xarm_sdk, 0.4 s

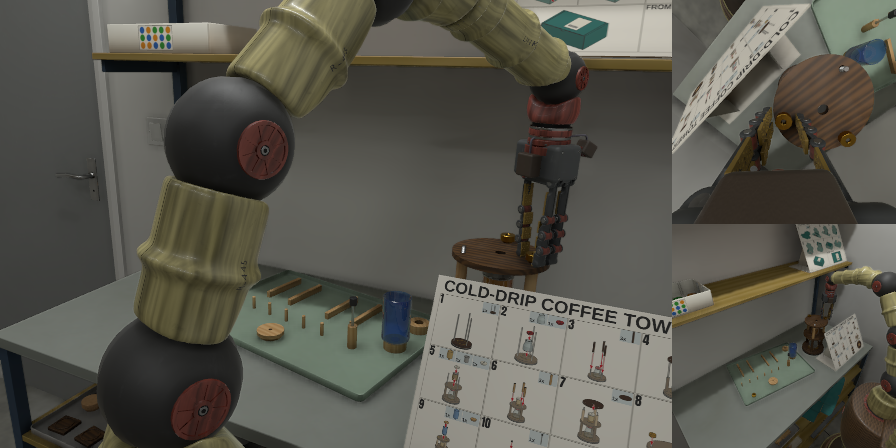R 529 -401 1114, 2 0 -100, 82 57 1, 37. Base. Camera -361 -225 1397, 94 17 -28, 19 -98 2
arm.set_servo_cartesian([529.3, -401.2, 1113.5, 179.4, 0.7, 125.0])
arm.set_gripper_position(239)
base.move(0.0, 0.0, 0.0)

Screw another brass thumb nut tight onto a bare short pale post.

arm.set_servo_cartesian([528.5, -401.4, 1113.3, 179.3, 0.5, 127.8])
arm.set_gripper_position(116)
base.move(0.1, -0.1, 0.0)
